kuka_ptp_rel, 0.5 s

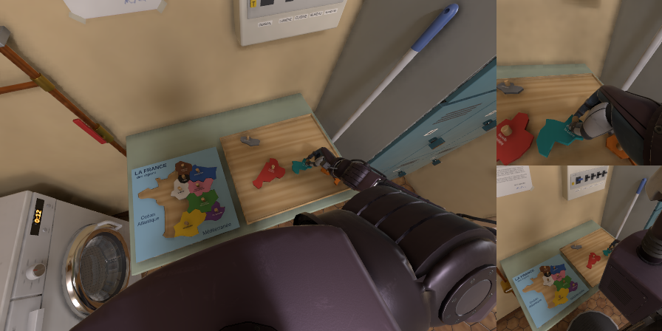R joints -43 53 7 113 14 -24 90, 340 -345 943, 34 44 -83, 79 -62 0, 1, tips 13 29 105, 13 48 106, 5 37 54, -9 34 49, -18 33 44. Torso joints 844. Camera 108 -25 1545, 43 -15 -89, -34 -94 0

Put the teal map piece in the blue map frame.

PTP_REL {A1 9.55, A2 -2.65, A3 -10.47, A4 6.90, A5 -2.13, A6 -8.20, A7 -4.17}
GRIP(0.0)
SET_middle({middle_x 0.0, middle_y 1.1, middle_z -1.0})
SET_ring({ring_x -0.1, ring_y 0.8, ring_z -0.9})
SET_little({little_x -0.4, little_y 1.1, little_z -1.3})
